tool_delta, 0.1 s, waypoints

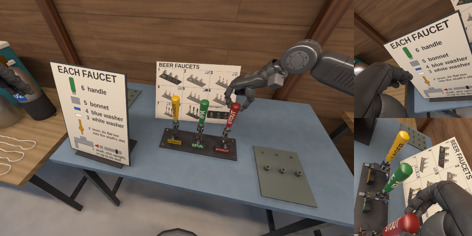R 209 356 411, 2 100 -3, -77 3 63, 24, tips 15 26 124, 24 65 125, 6 66 125, -10 43 55, -22 42 51. L -323 196 221, 0 100 0, 16 0 -99, 96, tips 15 12 123, 21 -106 124, 4 -106 125, -13 -107 122, -28 -104 102. Base. Head -9 45. Camera 619, 0 71 70, 100 0 0

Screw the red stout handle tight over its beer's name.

R500500502499502591486t503521494i497490497m500490496r500500500l500500500 L500499500500500500500 B500500499 E497500
